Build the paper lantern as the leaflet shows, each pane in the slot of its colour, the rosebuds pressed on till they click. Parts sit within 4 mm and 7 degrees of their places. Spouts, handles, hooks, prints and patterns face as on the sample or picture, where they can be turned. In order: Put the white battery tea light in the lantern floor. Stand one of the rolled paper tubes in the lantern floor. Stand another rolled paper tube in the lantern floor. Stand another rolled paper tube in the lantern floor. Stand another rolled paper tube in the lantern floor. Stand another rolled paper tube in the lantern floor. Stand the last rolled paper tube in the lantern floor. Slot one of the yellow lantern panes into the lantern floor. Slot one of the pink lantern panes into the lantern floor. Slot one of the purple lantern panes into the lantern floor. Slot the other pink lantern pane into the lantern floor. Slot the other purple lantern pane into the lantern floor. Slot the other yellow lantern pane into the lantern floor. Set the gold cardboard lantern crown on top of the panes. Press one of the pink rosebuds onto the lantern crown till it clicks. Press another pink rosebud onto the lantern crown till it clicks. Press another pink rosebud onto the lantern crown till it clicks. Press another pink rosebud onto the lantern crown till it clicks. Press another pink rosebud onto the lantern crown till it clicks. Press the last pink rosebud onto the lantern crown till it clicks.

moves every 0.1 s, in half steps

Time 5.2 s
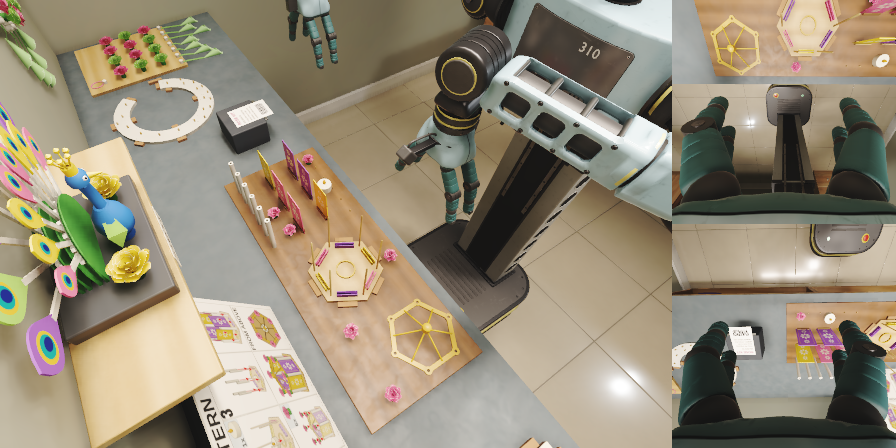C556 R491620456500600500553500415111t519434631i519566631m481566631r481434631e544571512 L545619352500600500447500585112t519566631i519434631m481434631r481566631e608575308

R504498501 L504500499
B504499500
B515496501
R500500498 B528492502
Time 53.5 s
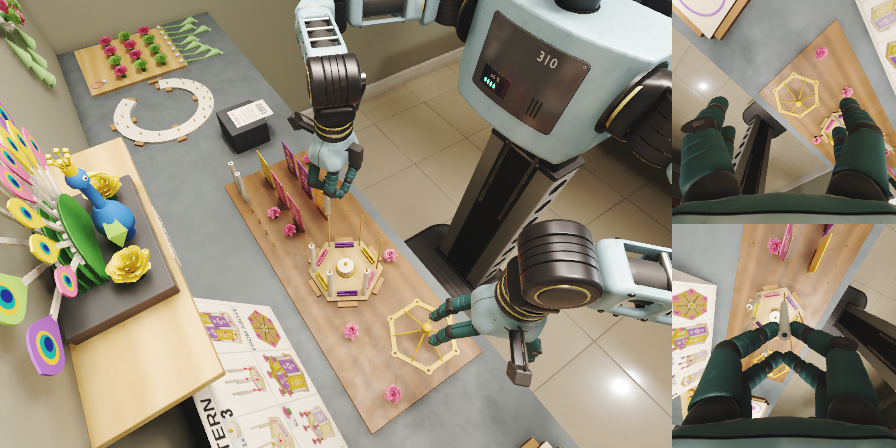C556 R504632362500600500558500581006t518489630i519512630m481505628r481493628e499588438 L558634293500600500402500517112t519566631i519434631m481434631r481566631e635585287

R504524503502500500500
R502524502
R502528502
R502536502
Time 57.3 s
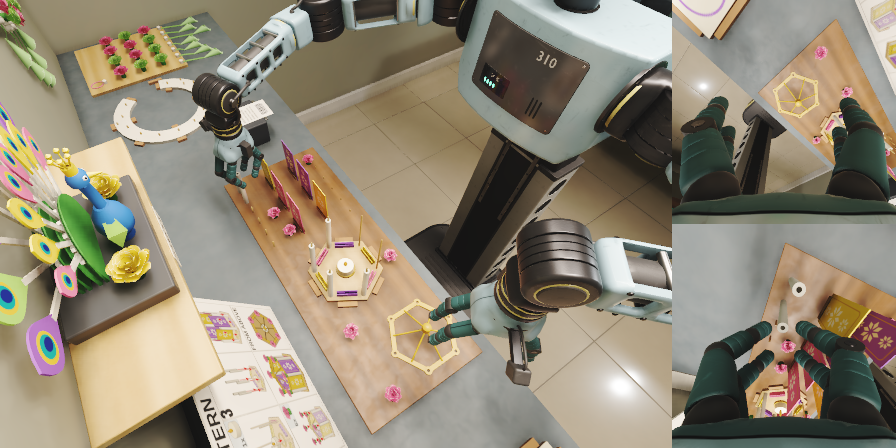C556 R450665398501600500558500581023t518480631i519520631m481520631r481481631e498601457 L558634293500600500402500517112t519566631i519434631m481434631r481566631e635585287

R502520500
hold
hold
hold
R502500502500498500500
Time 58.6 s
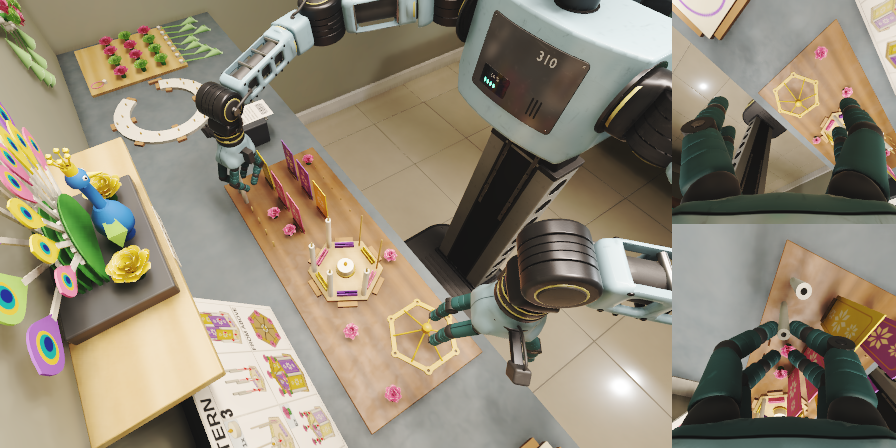C556 R450669397500600500558500582008t518488631i519512632m481512631r481489631e498602456 L558634293500600500402500517112t519566631i519434631m481434631r481566631e635585287

Rt500507496i500486493m500489495r500511495
Rt500508497
Rt500508497m500493497r500507497
Ri500487495
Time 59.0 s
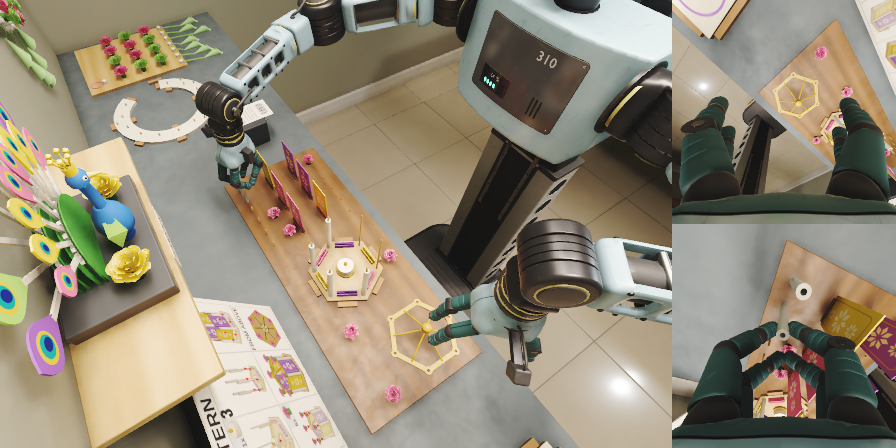C556 R450669397500600500558500582006t518488631i519510630m481506628r481494628e498602456 L558634293500600500402500517112t519566631i519434631m481434631r481566631e635585287

hold
R504498501
hold
hold
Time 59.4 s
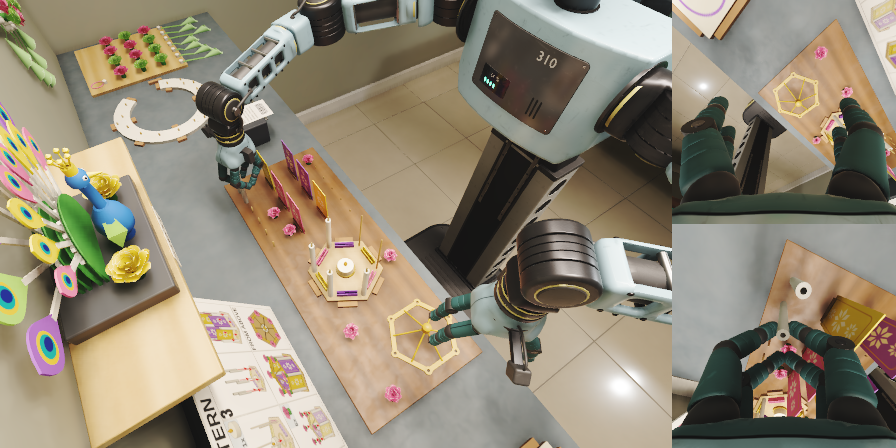C556 R450669397500600500558500582006t518488631i519510631m481506628r481494628e498602456 L558634293500600500402500517112t519566631i519434631m481434631r481566631e635585287

hold
R502484502
R502466500
R506434499e495468503
R515408492
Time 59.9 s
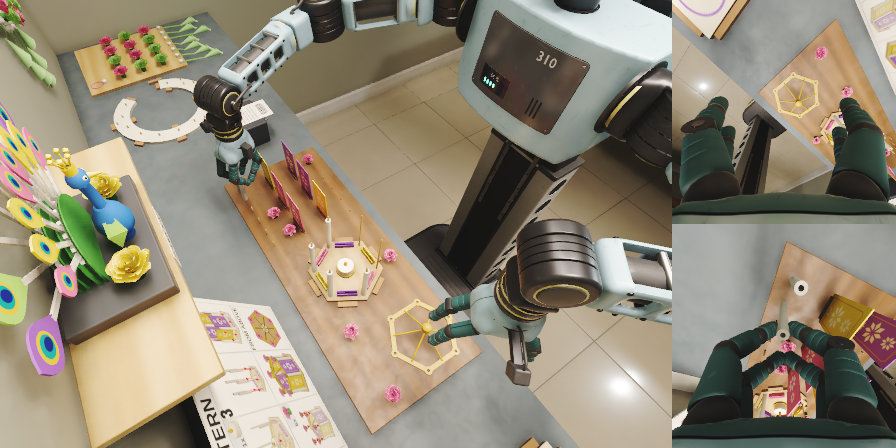C556 R450664397500600500558500582006t518488631i519510631m481506628r481494628e498600457 L558634293500600500402500517112t519566631i519434631m481434631r481566631e635585287

R537394481
R560396467
R582412452
R598432442
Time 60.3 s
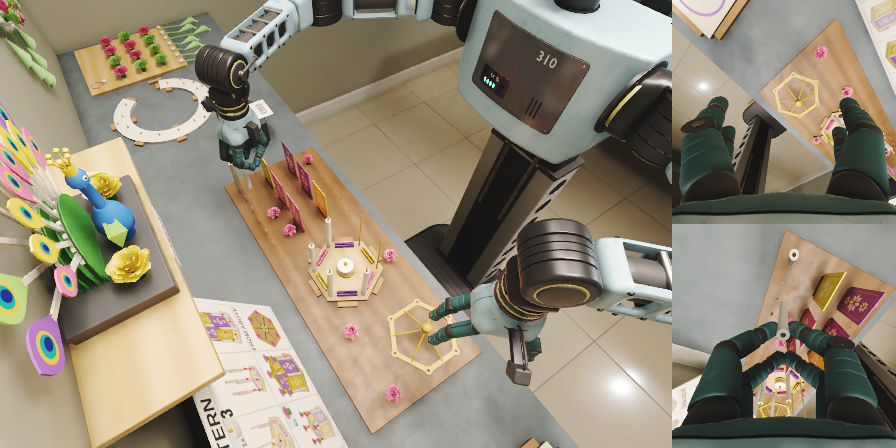C556 R459646392500600499558501582006t518488631i519510631m481506628r481494628e497593459 L558634293500600500402500517112t519566631i519434631m481434631r481566631e635585287

R609450436
R613460432
R616468431
R618470431
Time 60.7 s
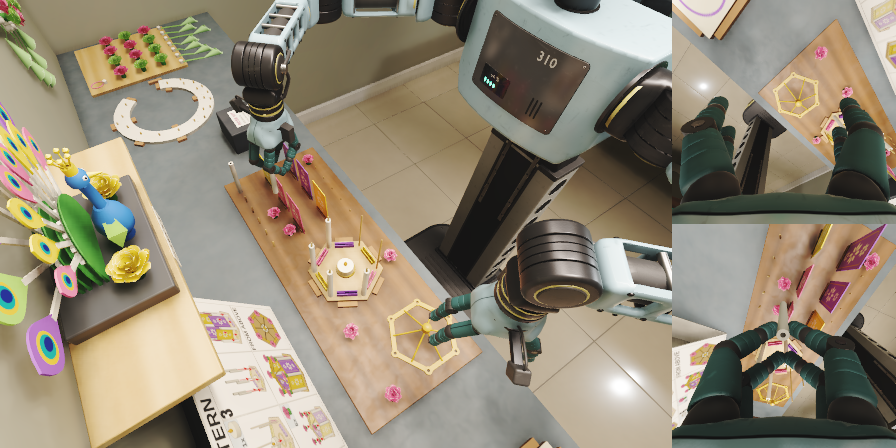C556 R477638380499600500558501582006t518488631i519510631m481506628r481494628e497590455 L558634293500600500402500517112t519566631i519434631m481434631r481566631e634585287

R618472431
R618472431
R618472431
R615472433
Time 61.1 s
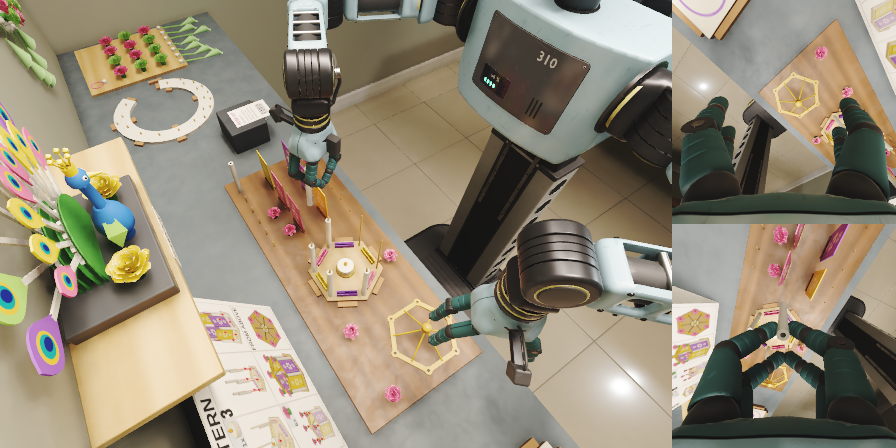C556 R498634368500600500558500582006t518488631i519510631m481506628r481494628e498588444 L558634293500600500402500517112t519566631i519434631m481434631r481566631e634585287

R613474434
R611474434
R609478438500502500500
R602482441
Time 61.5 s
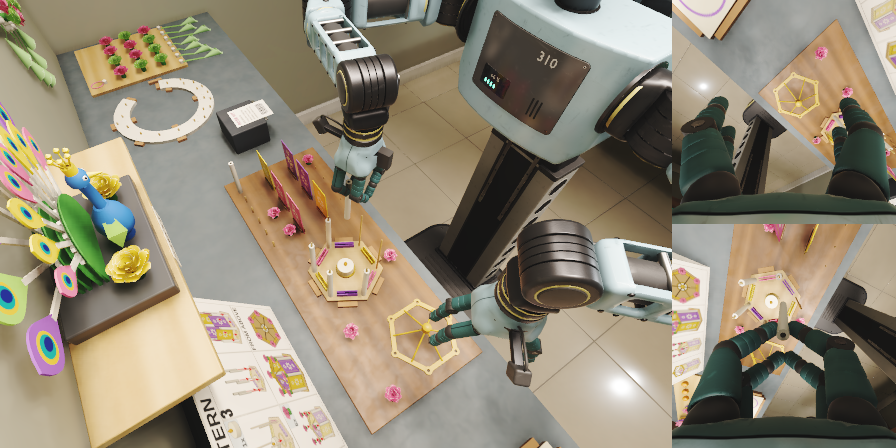C556 R517629356499600500558500581006t518488631i519510631m481506628r481494628e502586430 L558634293500600500402500517112t519566631i519434631m481434631r481566631e634585287

R593494447
R577504457
R551516473
R526522488
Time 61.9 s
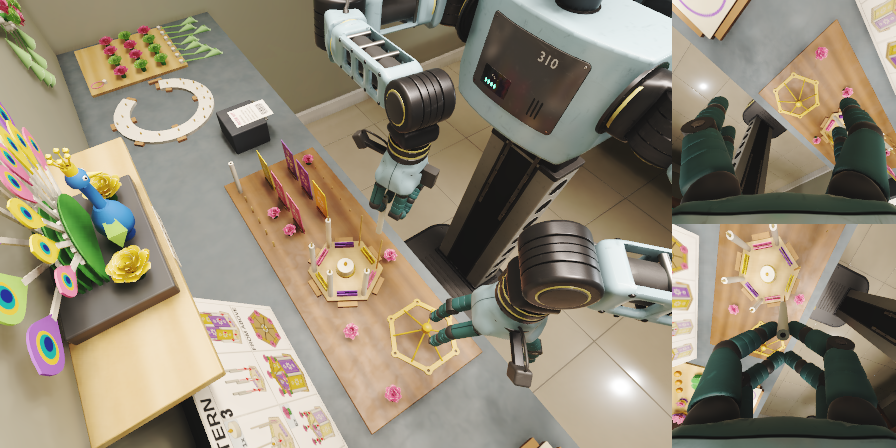C556 R531629348499600501558500581006t518488631i519510631m481506628r481494628e507585420 L558634293500600500402500517112t519566631i519434631m481434631r481566631e634585287

R508518499
R502510502
hold
hold
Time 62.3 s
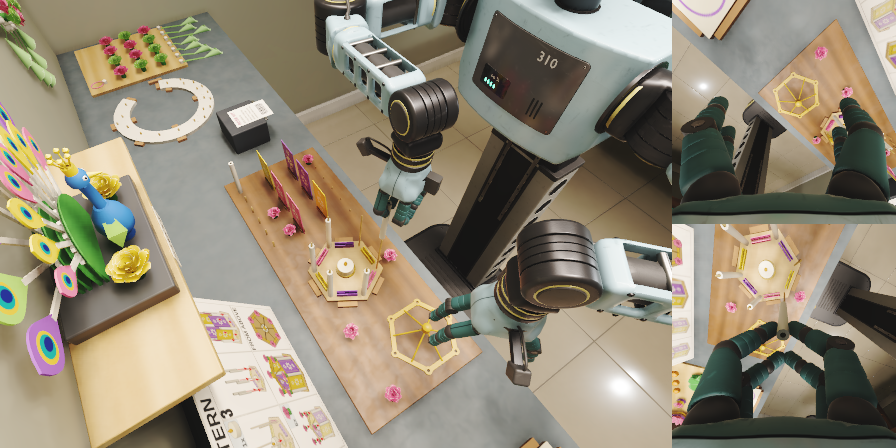C556 R532632347500600500559500581006t518488631i519510631m481506628r481494628e508586419 L558634293500600500402500517112t519566631i519434631m481434631r481566631e634585287

hold
R501508504500500498500
R501516506
R501522506
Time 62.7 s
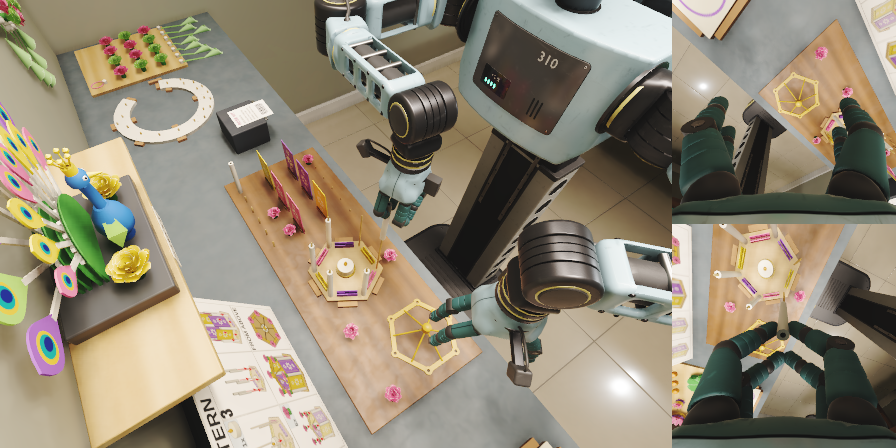C556 R532633347500600500558500581006t518488631i519510631m481506628r481494628e507587419 L558634293500600500402500517112t519566631i519434631m481434631r481566631e634585287

R501524506
R501528504
R501536504
R502556502
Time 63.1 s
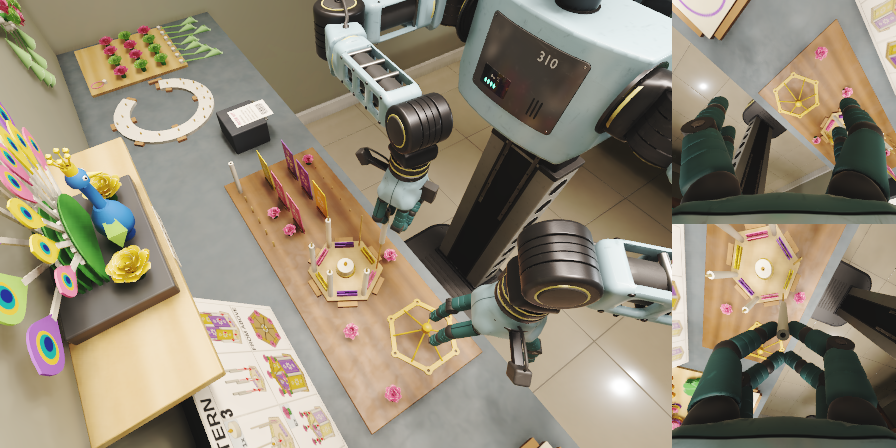C556 R532638347500600500559499581006t518488631i519510631m481506628r481494628e507589420 L558634293500600500402500517112t519566631i519434631m481434631r481566631e634585287

R502578502
R502596502
R501602504
R501594504
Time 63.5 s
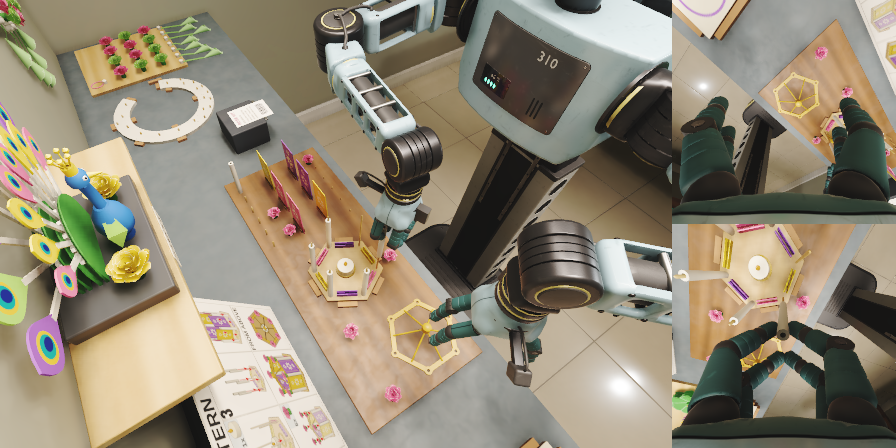C556 R533654347501600501558499581006t518488631i519510631m481506628r481494628e507596420 L558634293500600500402500517112t519566631i519434631m481434631r481566631e634585287

R501578504
R500556502
R500538502
R500520502
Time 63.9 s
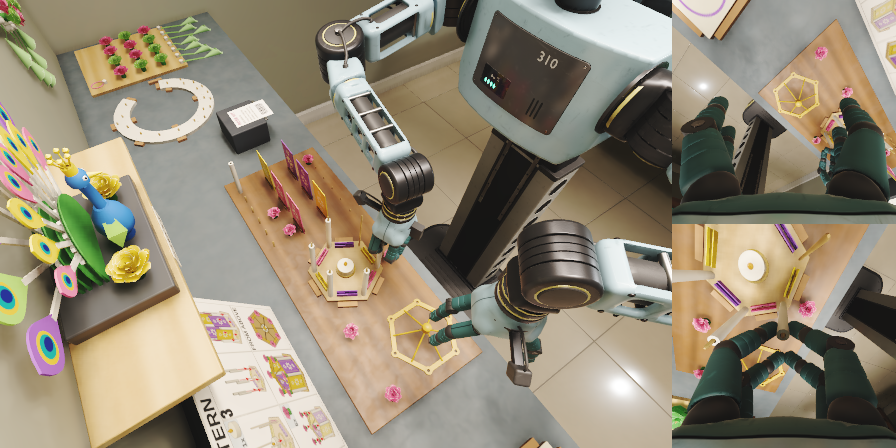C556 R533665347501600501558499581006t518488631i519510631m481506628r481494628e508602419 L558634293500600500402500517112t519566631i519434631m481434631r481566631e634585287

hold
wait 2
R501498504
hold
Rt500504499i500493498m500497499r500503499
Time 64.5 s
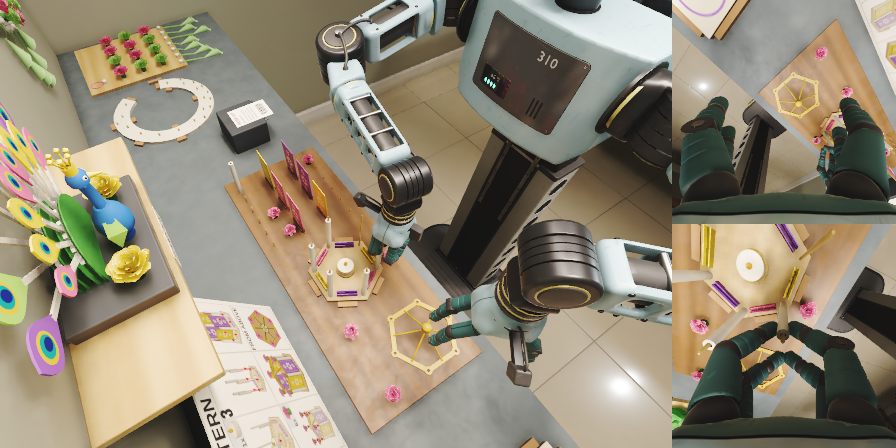C556 R533666347500600500558499581006t518488631i519510631m481506628r481494628e508602420 L558634293500600500402500517112t519566631i519434631m481434631r481566631e634585287

R502496502t500499500i500499500m500499500r500499500
R502492502t500498500i500502500m500502500r500498500
R502486502t500496500i500504500m500504500r500496500
R497472504t500493500i500509500m500509501r500492501
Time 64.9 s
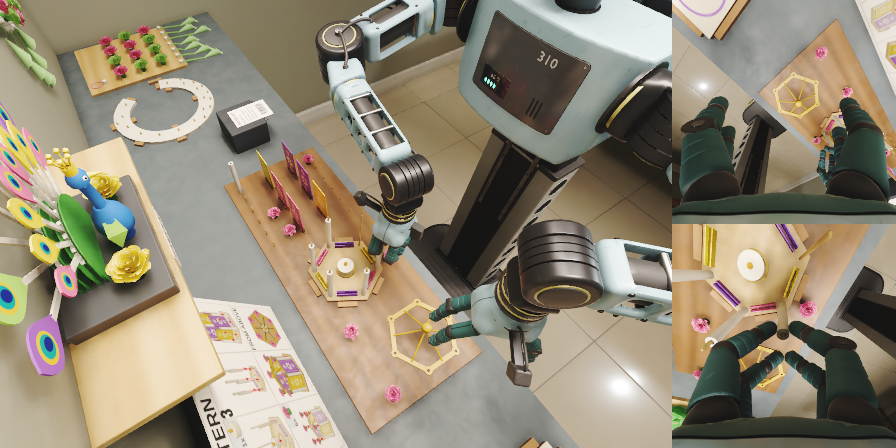C556 R533665347500600500558499581012t518485631i519514631m481509629r481491629e508602420 L558634293500600500402500517112t519566631i519434631m481434631r481566631e634585287

R493448507t500494500m500509502r500490502
R479428517t500497500m500508502
R456418534m500506501r500494501
R430428550
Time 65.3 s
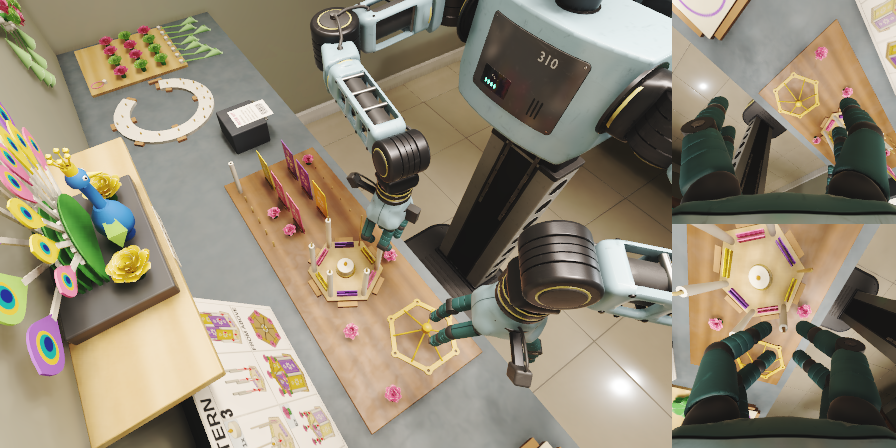C556 R528653351500600500559500581024t518480631i519520632m481518631r481482631e505597423 L558634293500600500402500517112t519566631i519434631m481434631r481566631e634585287

R409450563
R398476571
R394498575
R394510575500498500500e479496582
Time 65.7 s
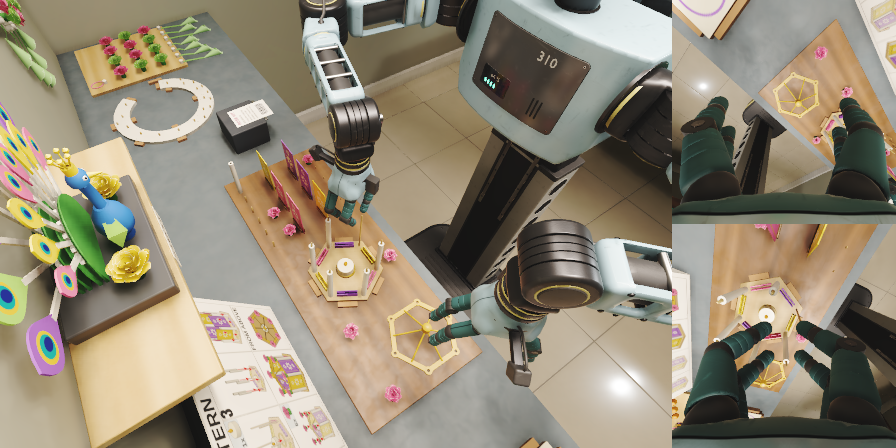C556 R510649362501600500558500581024t518480631i519521632m481520631r481481631e500594437 L558634293500600500402500517112t519566631i519434631m481434631r481566631e634585287

R394516575
R393518577r500499500
R394518575
R394518575
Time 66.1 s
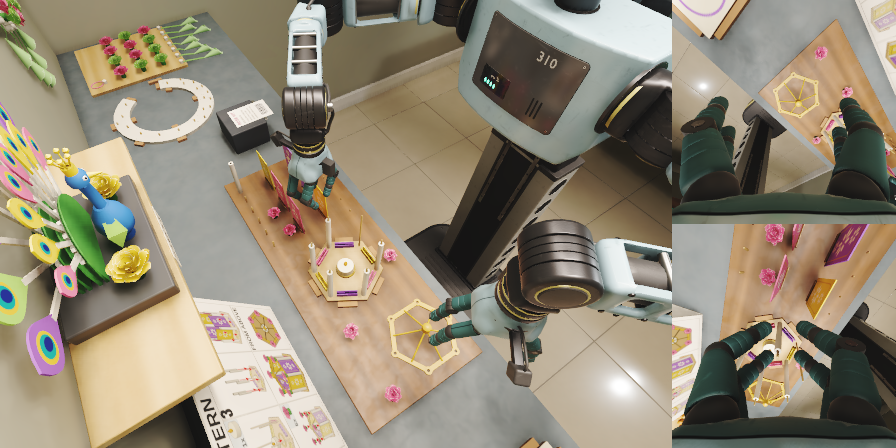C556 R491652375501600500558500582024t518480631i519521632m481520631r481480631e497594450 L558634293500600500402500517112t519566631i519434631m481434631r481566631e635585287

R394520575
R394520575
R394518575
R394518575
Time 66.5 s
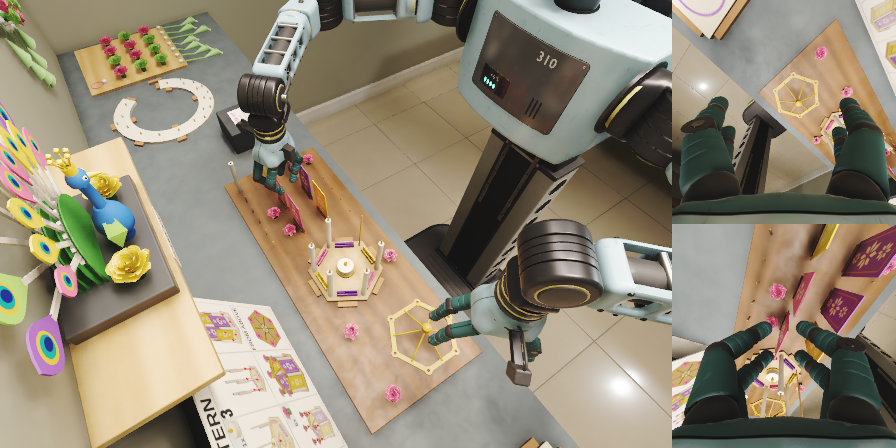C556 R474656386501600500558499582024t518480631i519521632m481520631r481480631e498595459 L558634293500600500402500517112t519566631i519434631m481434631r481566631e635585287

R396518573
R398520573
R400520570
R409520563
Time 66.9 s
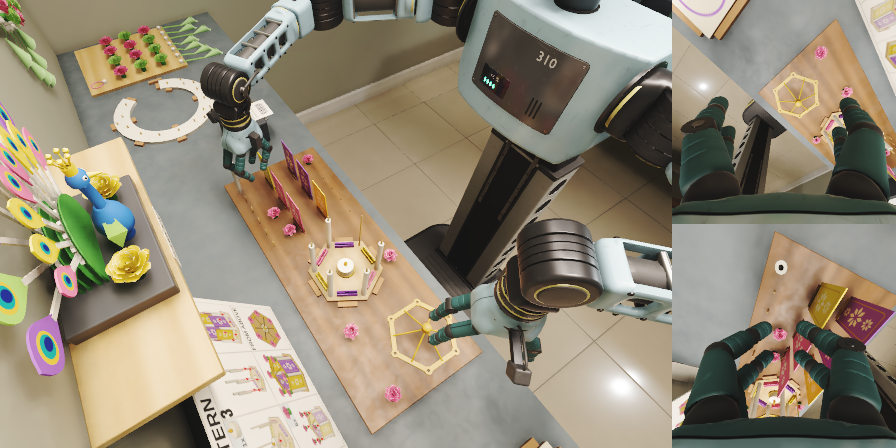C556 R453660400502600500558499582024t518480631i519521632m481520631r481480631e498597462 L558634293500600500402500517112t519566631i519434631m481434631r481566631e635585287

R423520553
R446524536
R473530520
R491532507
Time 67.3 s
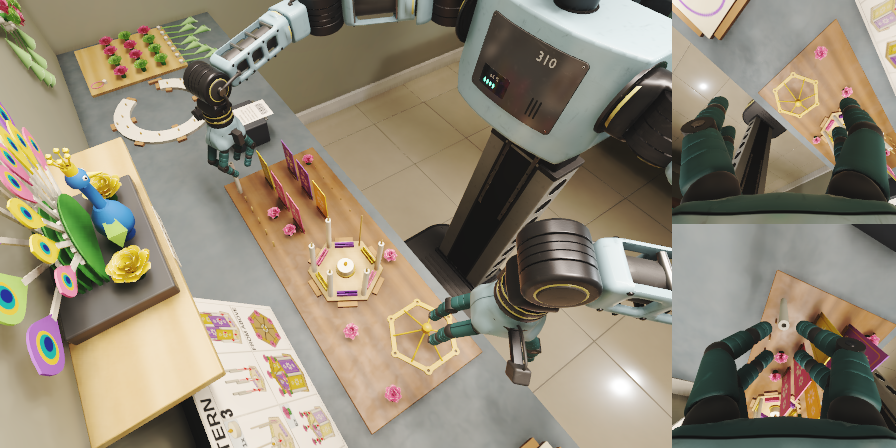C556 R444664406501600500558499582024t518480631i519521632m481520631r481480631e498598460 L558634293500600500402500517112t519566631i519434631m481434631r481566631e635585287

R500530502
R502524500
hold
R502504500
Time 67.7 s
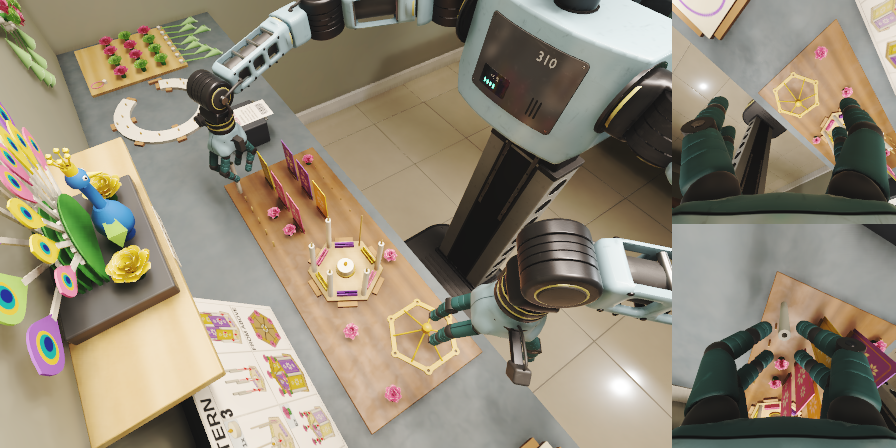C556 R444668406501600500558500582024t518480631i519521632m481520631r481480631e498600459 L558634293500600500402500517112t519566631i519434631m481434631r481566631e635585287

hold
hold
R504500503t500505500i500494499m500491500r500510500
hold
R506502501t500505500i500494499m500496500r500504500
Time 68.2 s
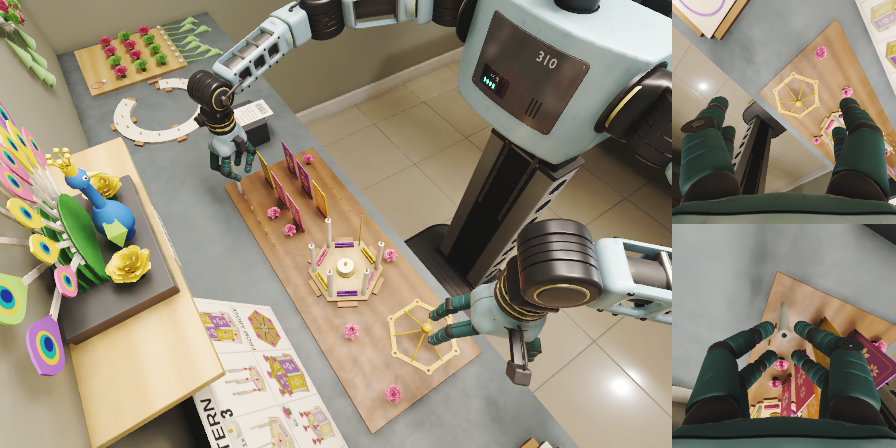C556 R444669406501600500558500582017t518484631i519517631m481514631r481486631e498600459 L558634293500600500402500517112t519566631i519434631m481434631r481566631e635585287

R504500501t500505500i500495500m500496500r500504500
Rt500504500i500496500r500502500
Rt500501500i500499500m500498500
Rt500504499i500494498m500494498r500507498
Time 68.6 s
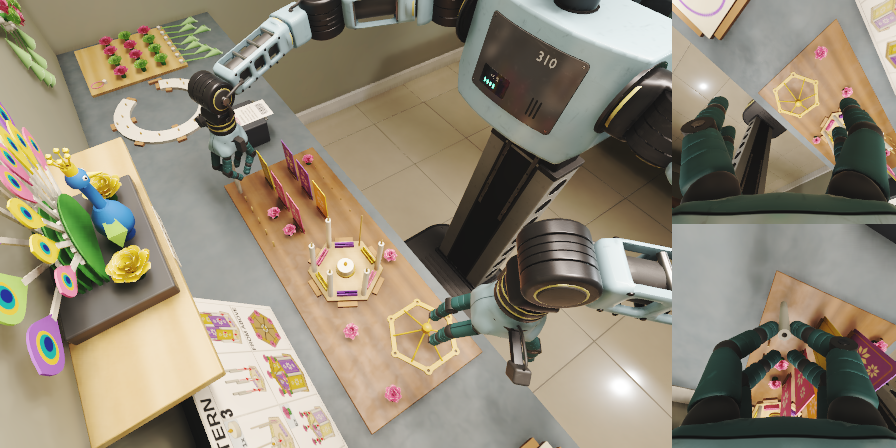C556 R444669406501600500558500582009t518488631i519513631m481511631r481489631e498601459 L558634293500600500402500517112t519566631i519434631m481434631r481566631e635585287

Rt500507497i500489496m500490496r500511496
Rt500508497i500488495m500489495r500511495
R502496502t500508497i500488495m500491496r500509496
R504486503
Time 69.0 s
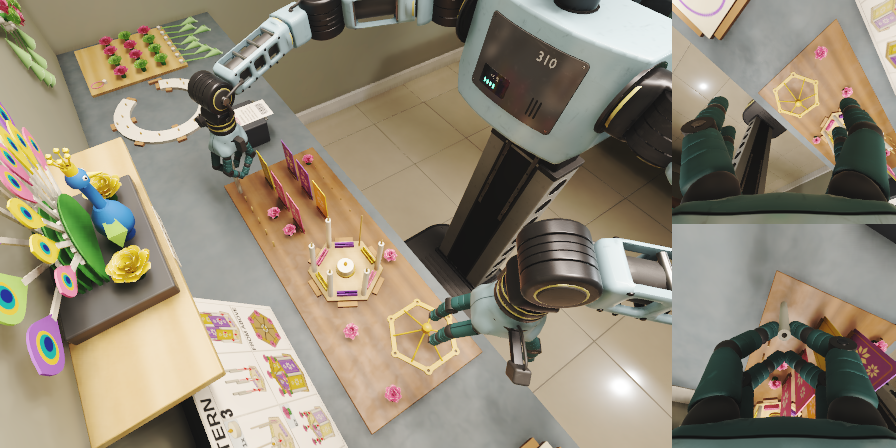C556 R444669406501600500558500582006t518489631i519512631m481506629r481494629e498600459 L558634293500600500402500517112t519566631i519434631m481434631r481566631e635585287

R504468501r500507497
R506438499t500507497i500489496m500493497
R511410496
R530394488i500490496r500506497
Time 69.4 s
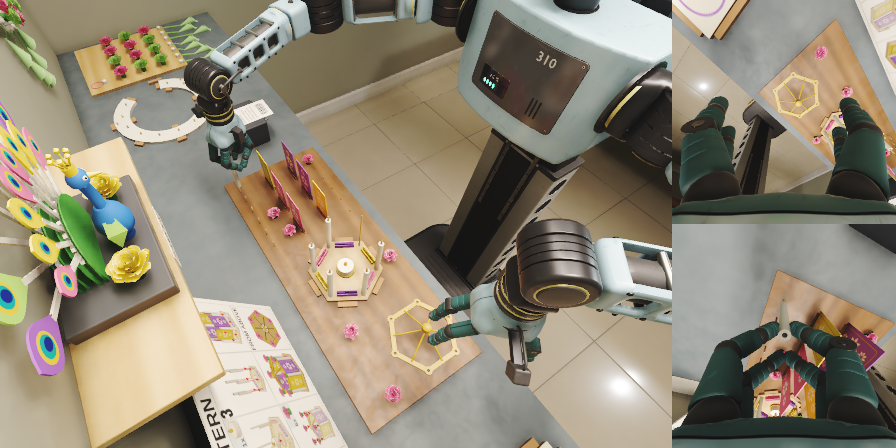C556 R445660405500600500558500582006t518489630i519512631m481506629r481494629e498597461 L558634293500600500402500517112t519566631i519434631m481434631r481566631e635585287

R552392476t500506498m500494498
R574406463e500462514
R592424451e503468509
R603444445
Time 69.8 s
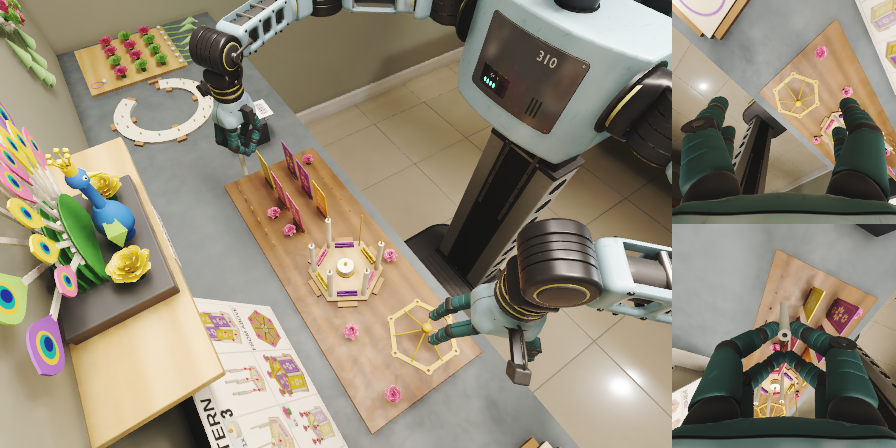C556 R456643400500600500558500582006t518489631i519512631m481506630r481494629e498590465 L558634293500600500402500517112t519566631i519434631m481434631r481566631e635585287

R610460440t500505498i500491497m500495498r500505498
R615470439
R617474439i500492497m500496498r500504498
R619478437t500504498
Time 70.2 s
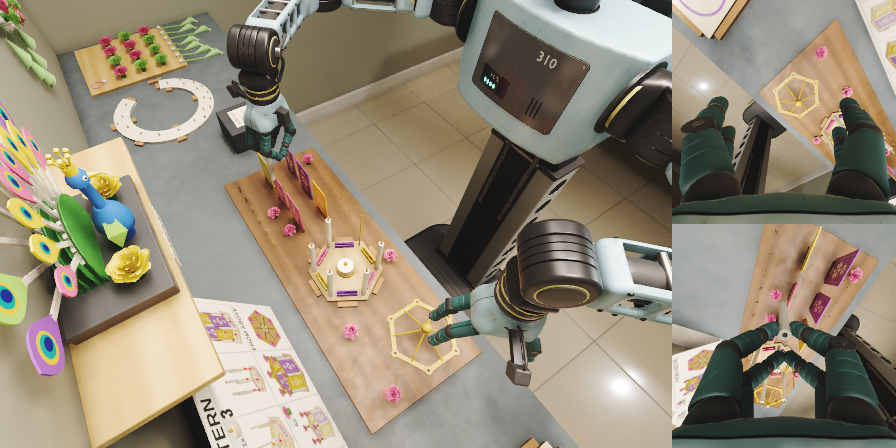C556 R475637389500600500558500582006t518489631i519512631m481506630r481494629e498588463 L558634293500600500402500517112t519566631i519434631m481434631r481566631e634585287

R619478437r500503499
R619478437m500497499
R617478437t500505498i500491496m500495498r500505498
R617480439t500507498i500489496m500493497r500507497e504482436
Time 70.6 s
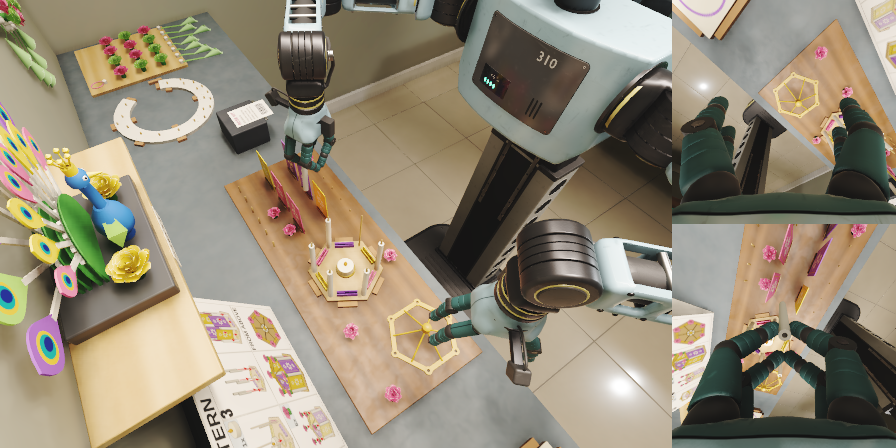C556 R495633378500600500558500582006t518489630i519512631m481506630r481494630e497586454 L558634293500600500402500517112t519566631i519434631m481434631r481566631e634585287

R614480440e506480434
R608482444500500500500e508486432
R601484447t500506498i500490496m500494497e511492431
R586492456t500505498i500491496m500496498r500505498e511496439
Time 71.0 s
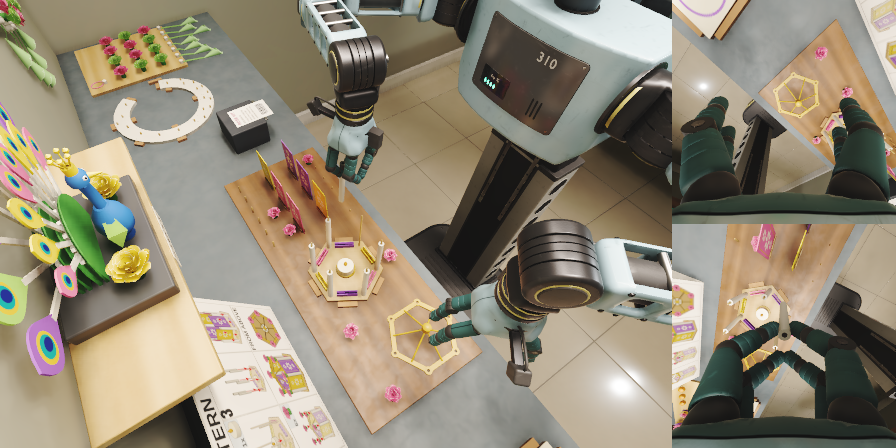C556 R514630368499600500558500582006t518489631i519512631m481506629r481494630e499583442 L558634293500600500402500517112t519566631i519434631m481434631r481566631e634585287

R568500466t500504499i500493497m500497499r500503499e511496453
R541510480t500503499i500494498m500498499r500502499
R519516493i500495498m500499499
R506512501t500503499m500499500r500501500
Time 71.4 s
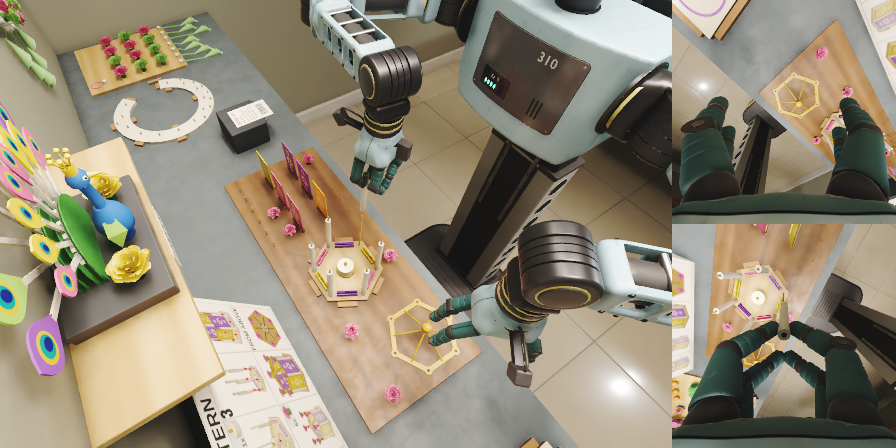C556 R523631363499600501558500582007t518489631i519512631m481507630r481493630e500583436 L558634293500600500402500517112t519566631i519434631m481434631r481566631e634585287

Rt500502499i500496499m500499500
R502502502498500500500m500499500
Rr500500499
Ri500496498m500500499
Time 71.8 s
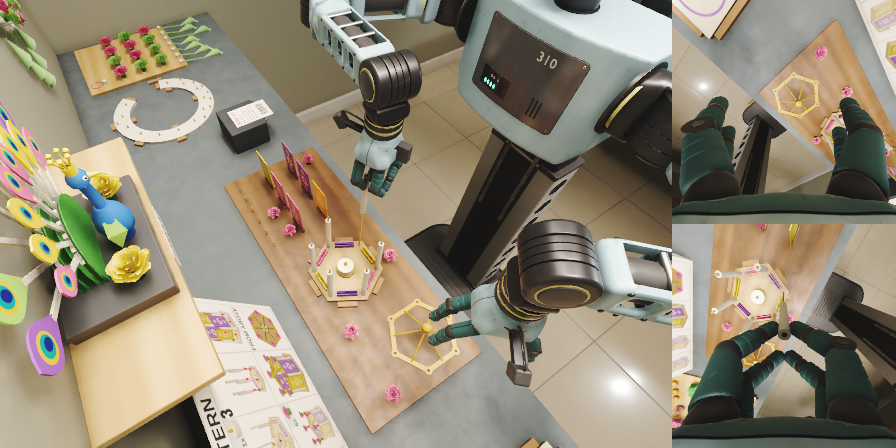C556 R523632363500600500558500582007t518488631i519512631m481507630r481493630e500584436 L558634293500600500402500517112t519566631i519434631m481434631r481566631e634585287

R499500504
R497508504500500498500t500503499i500495498m500498499r500502499
R496516501503500496500t500505498i500492497m500495498r500505498
R496522501t500507497i500489496m500492497r500508497
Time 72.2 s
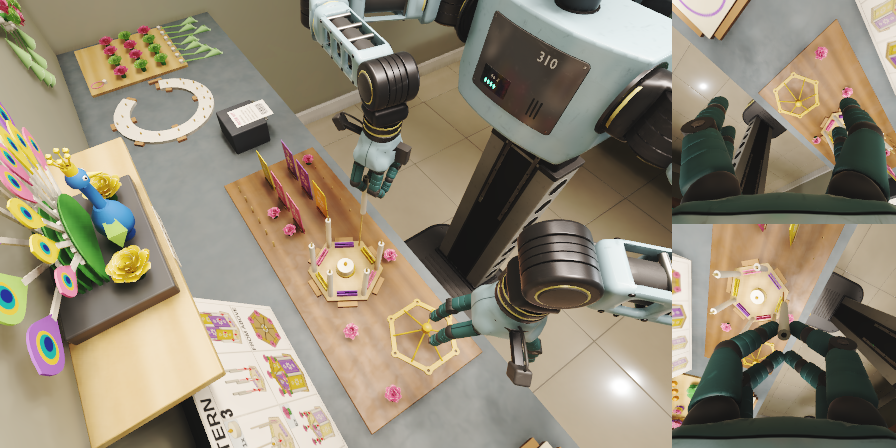C556 R523633363501600500558499582007t518488631i519512631m481507629r481493629e500584436 L558634293500600500402500517112t519566631i519434631m481434631r481566631e634585287

R498522500
R500526502
R502536502
R501558504
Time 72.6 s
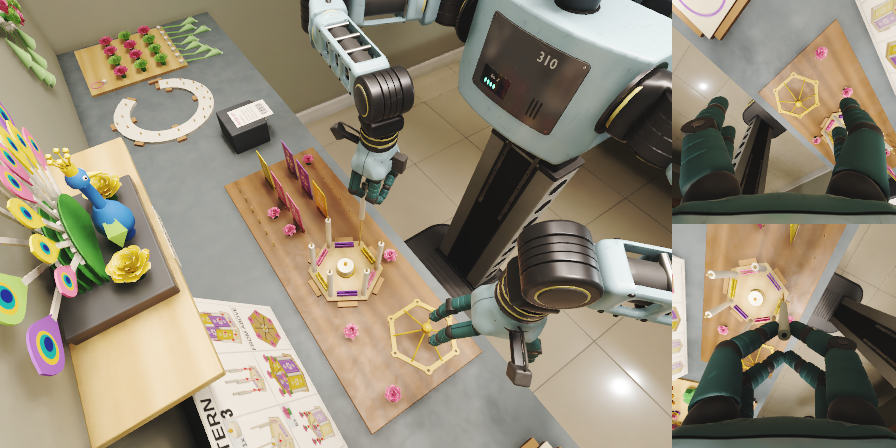C556 R522637362501600501558498582006t518489631i519512631m481506629r481494629e500587435 L558634293500600500402500517112t519566631i519434631m481434631r481566631e634585287

R501580504
R502596502t500506498i500490496m500495498r500506498
R500602502
R502594502i500491496r500505498
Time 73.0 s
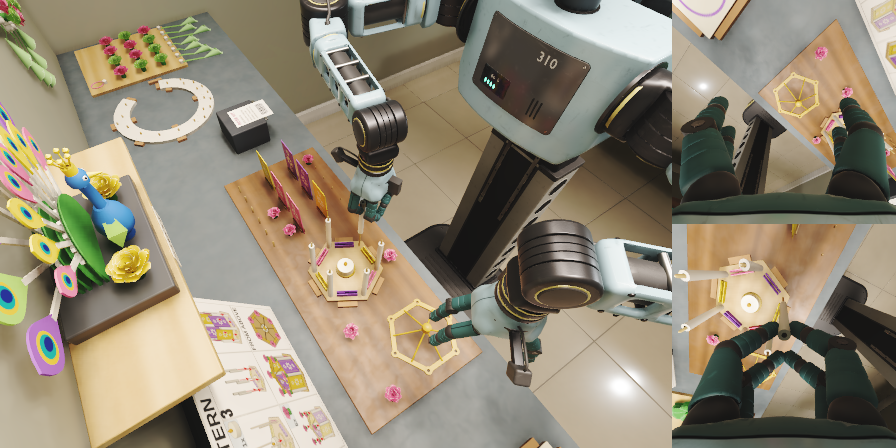C556 R522653362502600501558498582006t518489631i519512631m481506629r481494630e500594435 L558634293500600500402500517112t519566631i519434631m481434631r481566631e634585287

R501578504t500505498
R501556504i500492497m500496498r500504498
R499538504
hold
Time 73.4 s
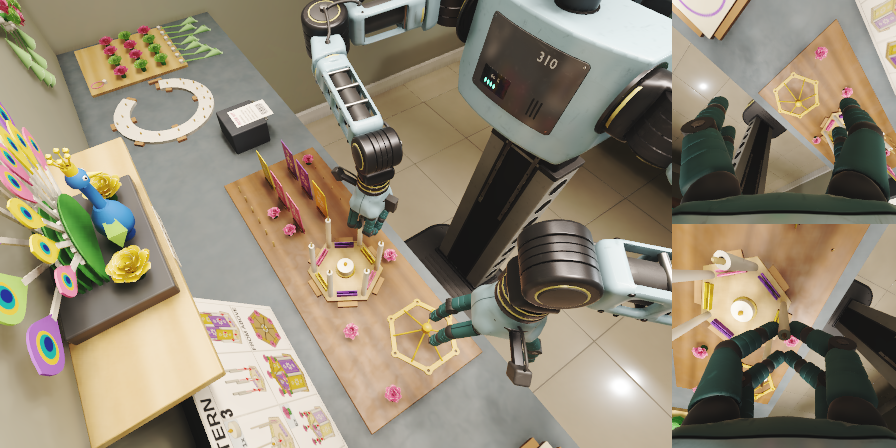C556 R523665362502600501558498582006t518489631i519512631m481507629r481494630e501599435 L558634293500600500402500517112t519566631i519434631m481434631r481566631e634585287

R502508502t500504498
hold
hold
Rt500506498i500490496m500494497r500506497
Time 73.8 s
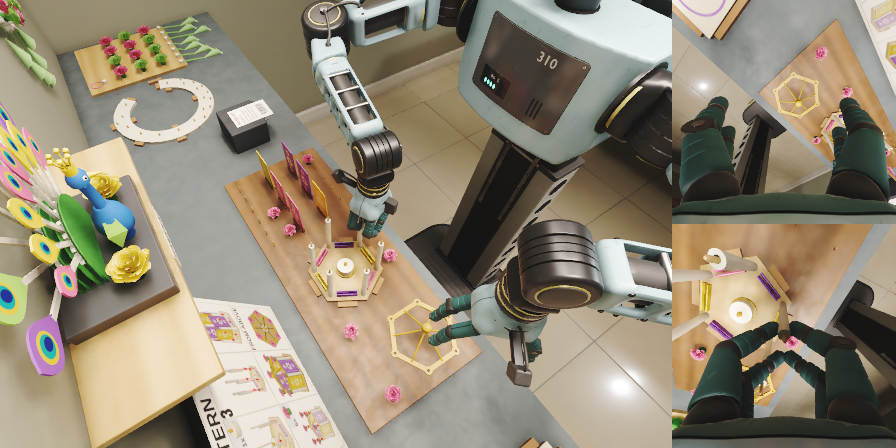C556 R523666362501600501558498582006t518489630i519512631m481506629r481494630e501600435 L558634293500600500402500517112t519566631i519434631m481434631r481566631e634585287

Ri500492497m500495498r500505498
R499496504t500502499i500497499m500498499r500502499
R499494504t500499500i500501500m500501500r500499500
R500488502t500496500i500503500m500504500r500496500
R500480502t500495500i500505500m500505500r500495500
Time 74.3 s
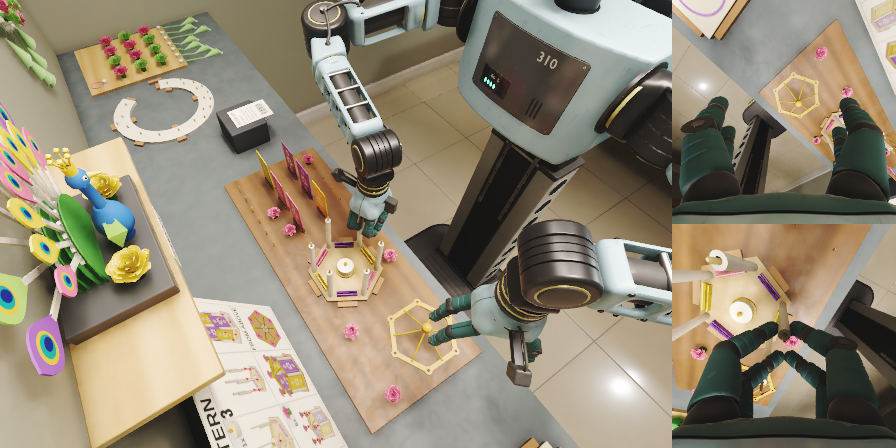C556 R522665362501600501558498582010t518487631i519513631m481508630r481492630e501599435 L558634293500600500402500517112t519566631i519434631m481434631r481566631e634585287

R499460504t500491500i500509500m500511501r500488501
R495440509500502500500t500494500i500507500m500510501r500489501
R480440525500510500500i500504500m500508501
R461454545500518500500
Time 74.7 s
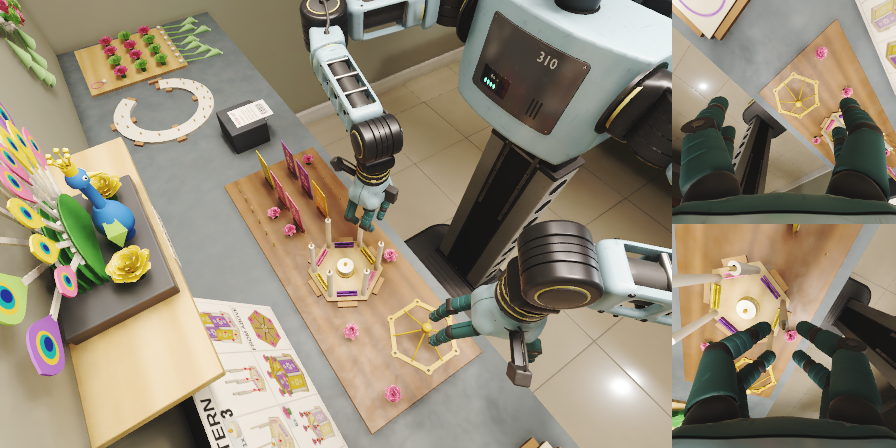C556 R521657364501600501559499581025t518479631i519521631m481518630r481481631e500596437 L558634293500600500402500517112t519566631i519434631m481434631r481566631e634585287

R437482567500526502500r500498500
R421506583500532502500m500502500
R411520592500536502500
R411526594500538500500
